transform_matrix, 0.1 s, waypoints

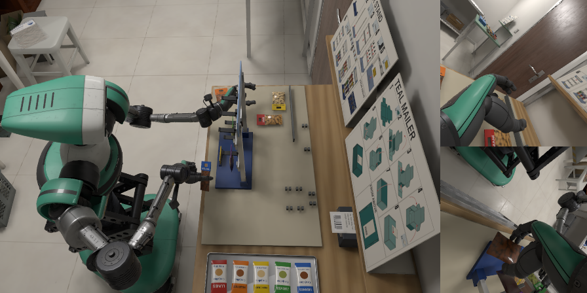R 444 -3 898, 72 32 -61, -69 44 -58, 52, tips 15 11 124, 24 77 125, 7 78 125, -10 42 56, -22 41 51. L 624 364 940, 100 1 1, 1 -100 -2, 65, tips 15 -6 124, 24 -86 125, 6 -87 125, -10 -41 66, -21 -39 59. Base. Camera 627 -689 2079, -9 57 -82, 100 5 -7
right matrix: -0.089 -0.685 0.723 0.444 -0.839 0.442 0.316 -0.003 -0.536 -0.579 -0.614 0.898; gripper: 0.052; thumb: 0.015 0.011 0.124; index: 0.024 0.077 0.125; middle: 0.007 0.078 0.125; ring: -0.010 0.042 0.056; little: -0.022 0.041 0.051
left matrix: -0.005 0.008 1.000 0.624 -0.017 -1.000 0.008 0.364 1.000 -0.017 0.005 0.940; gripper: 0.065; thumb: 0.015 -0.006 0.124; index: 0.024 -0.086 0.125; middle: 0.006 -0.087 0.125; ring: -0.010 -0.041 0.066; little: -0.021 -0.039 0.059
base: 0.000 0.000 0.000

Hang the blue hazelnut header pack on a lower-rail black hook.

right matrix: -0.140 -0.506 0.851 0.442 -0.685 0.670 0.286 0.028 -0.715 -0.543 -0.440 0.911; gripper: 0.037; thumb: 0.016 0.024 0.124; index: 0.023 0.071 0.125; middle: 0.006 0.073 0.124; ring: -0.010 0.041 0.056; little: -0.021 0.041 0.052
left matrix: -0.004 0.008 1.000 0.623 -0.017 -1.000 0.008 0.364 1.000 -0.017 0.004 0.939; thumb: 0.015 -0.007 0.124; index: 0.024 -0.087 0.125; middle: 0.006 -0.086 0.126; ring: -0.010 -0.040 0.065; little: -0.021 -0.039 0.060
